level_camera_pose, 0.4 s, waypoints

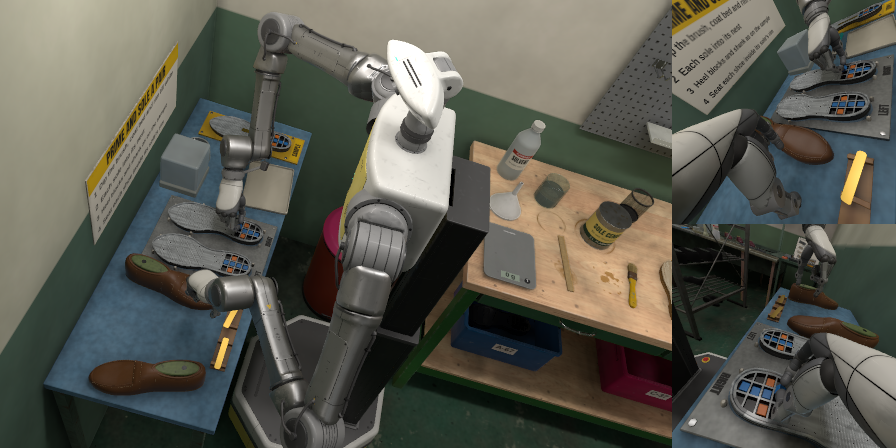R 44 1400 1081, 30 95 -6, -30 4 -95, 0, tips 18 38 122, 19 62 124, 7 48 69, -11 45 62. L -17 1335 776, 1 100 0, 63 -1 -77, 45, tips 12 -9 132, 16 -93 134, 7 -47 80, -11 -43 71. Base. Camera 1439, 18 76 62, 97 -24 0
R511850520530595494470504405000t500500500i500500500m500500500r500500500 L496834444501600500563499423045t500500500i500500500m500500500r500500500 B500500500

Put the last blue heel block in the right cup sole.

R511848520531595494470504405001t500503499i501497499m500499503r500499502
